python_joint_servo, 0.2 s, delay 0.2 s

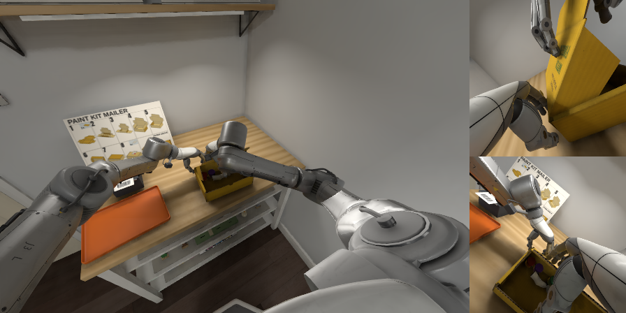R joints 34 39 -37 126 28 -95 52, 596 -176 962, -1 0 -100, 99 13 -1, 96, tips 9 -8 133, 25 105 135, 7 104 135, -11 105 132. L joints 80 8 -128 31 20 45 84, 729 -126 849, -6 -22 -97, -17 96 -21, 44, tips 14 -21 134, 25 -80 136, 6 -81 136, -12 -81 131. Torso joints 752. Base. Camera 131 -37 1457, 66 -32 -68, -43 -90 0
right.servo_j([0.594, 0.685, -0.642, 2.207, 0.492, -1.665, 0.910])
right.gripper.move(0.096)
right.move_thumb(0.009, -0.008, 0.133)
right.move_index(0.025, 0.105, 0.135)
right.move_middle(0.007, 0.104, 0.135)
right.move_ring(-0.011, 0.105, 0.132)
left.servo_j([1.401, 0.146, -2.228, 0.547, 0.342, 0.777, 1.463])
left.gripper.move(0.044)
left.move_thumb(0.014, -0.021, 0.134)
left.move_index(0.025, -0.080, 0.136)
left.move_middle(0.006, -0.081, 0.136)
left.move_ring(-0.012, -0.081, 0.131)
torso.move(0.752)
base.move(0.000, 0.000, 0.000)

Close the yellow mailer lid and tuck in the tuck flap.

right.servo_j([0.648, 0.687, -0.608, 2.217, 0.549, -1.720, 0.912])
right.gripper.move(0.092)
right.move_thumb(0.010, -0.004, 0.134)
right.move_middle(0.007, 0.105, 0.135)
right.move_ring(-0.011, 0.106, 0.132)
left.servo_j([1.395, 0.136, -2.238, 0.518, 0.348, 0.792, 1.467])
